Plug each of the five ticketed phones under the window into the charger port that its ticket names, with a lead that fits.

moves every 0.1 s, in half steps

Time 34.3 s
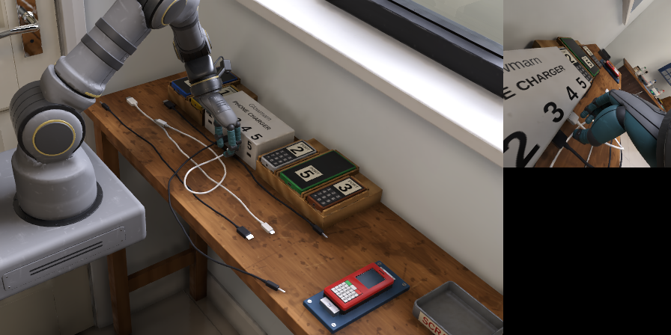C537 R494713552500600500558500419021t513522605i518556605m503556605e465615514

hold
hold
R498482498
R494462497500498500500
R488444499500490500500
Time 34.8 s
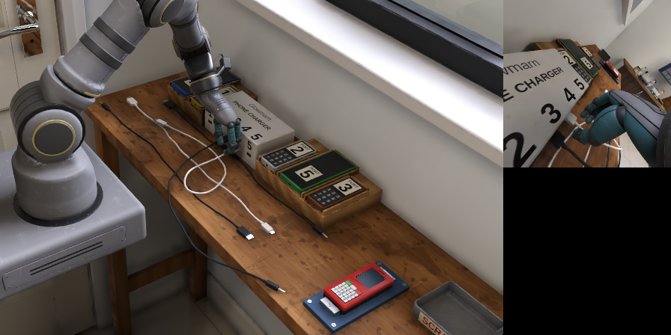C537 R494711552500600500559500419021t513522605i518556605m503556605e464613513

R481438506500480500500m500501500
R470450519500470500500
R458468534500460500500
R451484547500454500500
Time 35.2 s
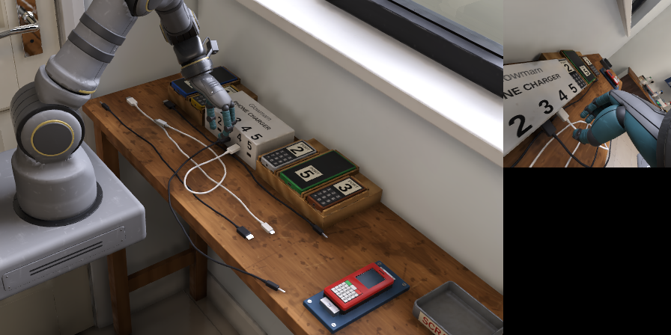C537 R490702555501600500570500428021t513522605i518556605m503556605e458607511

R449494553500452500500e487496509
R448498555500452500500
R446500555500452502500
R446500555500452502500
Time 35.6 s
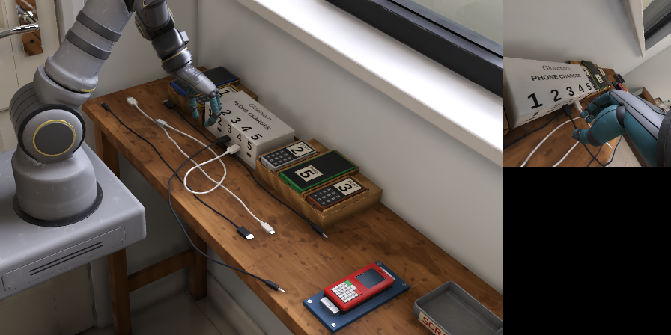C537 R481702564501600500586500450021t513522605i518556605m503556605e456607512

R446500555500452500500
R446500555500452500500
R446500555500452500500
R446502555500452500500
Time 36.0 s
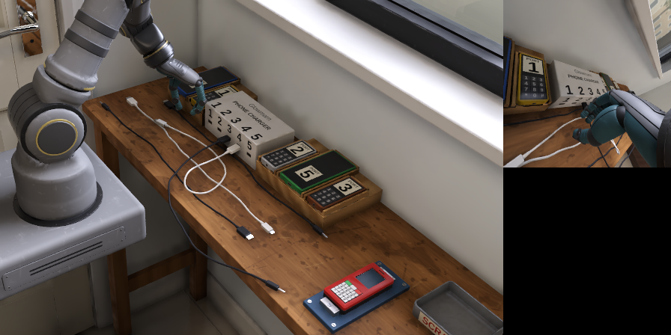C537 R472702573500600500597500475021t513522605i518556605m503556605e454607515

R446502555500452500500
R447502553500452500500
R447502553502452502500
R447502553502454502500
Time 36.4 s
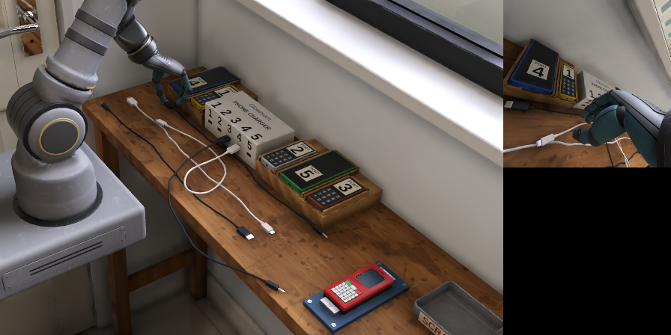C537 R464702581501600500600499498021t513522605i518556605m503556605e453608518

R447502553502452502500
R447502553500452500500
R445504553500452500500
R445510551500452500500
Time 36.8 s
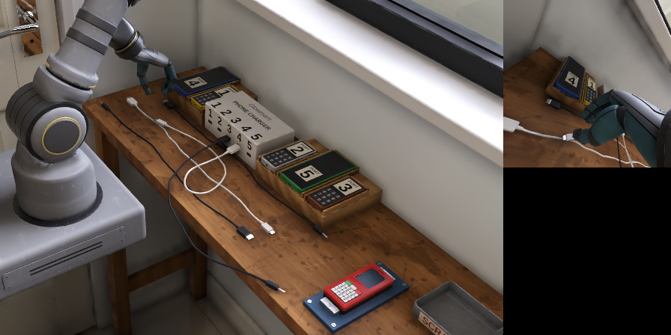C537 R454703591500600500596500528021t513522605i518556605m503556605e452609521

R447516551500452500500
R451526547500456500500
R455534544502460500500
R462540534502470500500
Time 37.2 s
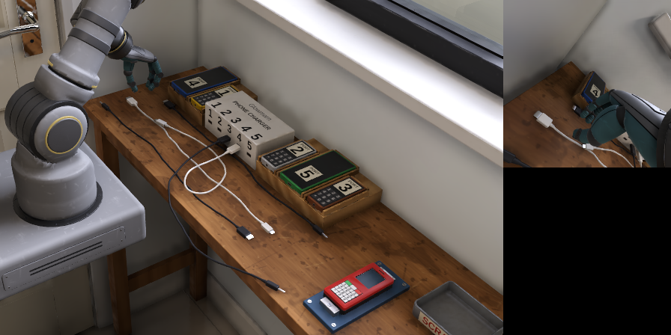C537 R446706599501600499586500552021t513522605i518556605m503556605e452613526

R473538525502480500500
R484526515
R493514505500494502500
hold
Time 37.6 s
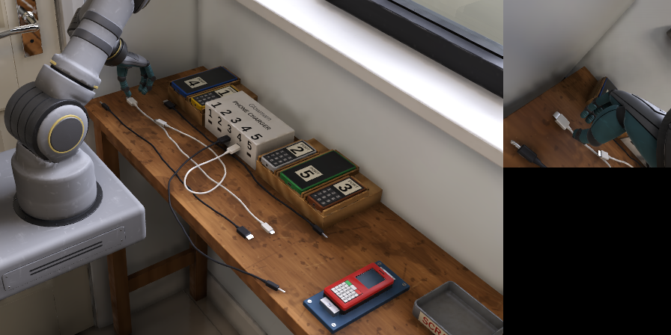C537 R442711602500600500581500559021t513522605i518556605m503556605e453616530

R500500498
Re506504501
hold
hold
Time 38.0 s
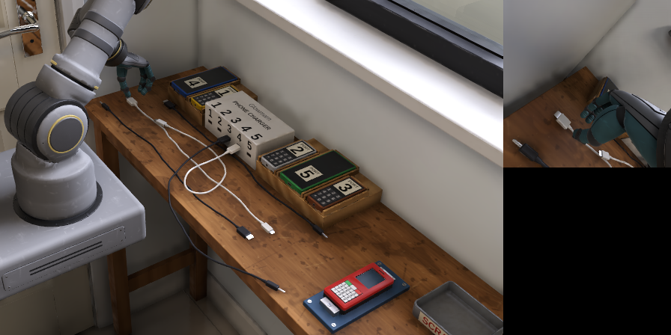C537 R442712602500600500580500560021t513522605i518556605m503556605e453617530

hold
hold
R495506510500502500500t500498500i500502500m500502500
R490516519
R488528523
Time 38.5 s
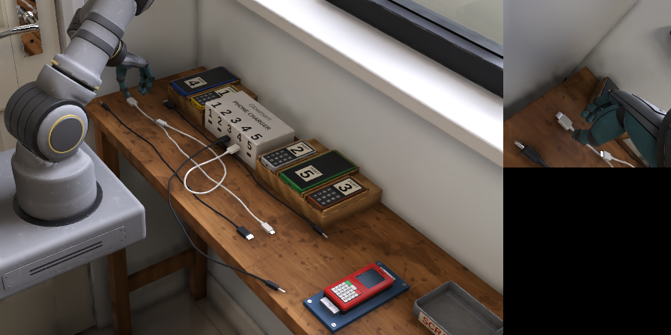C537 R441713603500600500581500559024t512521605i518557605m503558605e453618532

R488534519500502500500
R493532511
R495528506
R500520502
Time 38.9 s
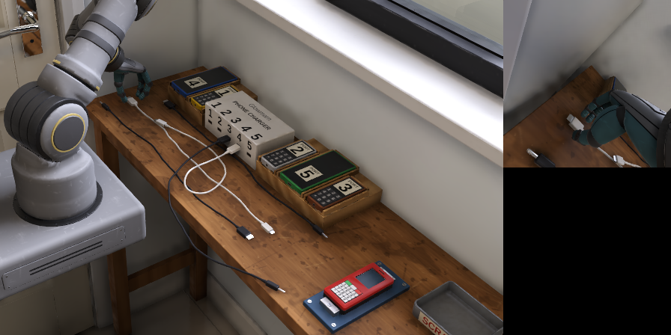C537 R439718606500600499581500558025t512520605i518558605m503558605e453622536

R502514500
R502508498
hold
hold
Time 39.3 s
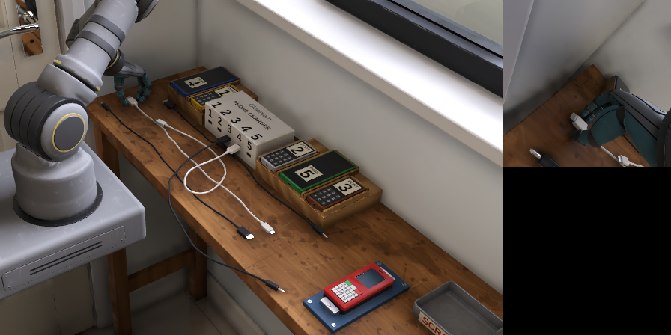C537 R439720606500600500581500558025t513521605i518558605m503558605e453623537

Rt500506500i500495500m500495500
hold
Rt500506500i500495500m500495500
Rt500503499i500499500m500499500
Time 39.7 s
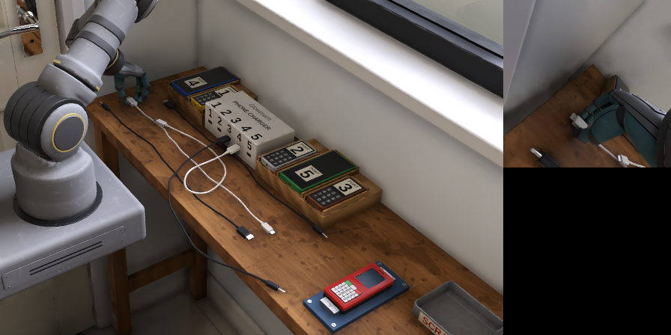C537 R439720606500600500581500558016t512524605i518553605m503553605e453623537

Rt502523491i499487495m500493497
Rt506540478i499475488m501486494
Rt508546466i499467480m501481490
Rt508544467
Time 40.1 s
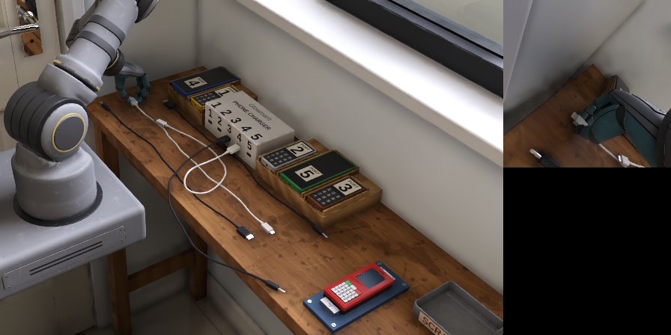C537 R439720606500600500581500558009t513530603i517551605m503552605e453624537

Rt508543469i499468481
Rt507540473i499471484m502484492
Rt505535478i499475487m502487493
Rt503530484i499479490m500490495
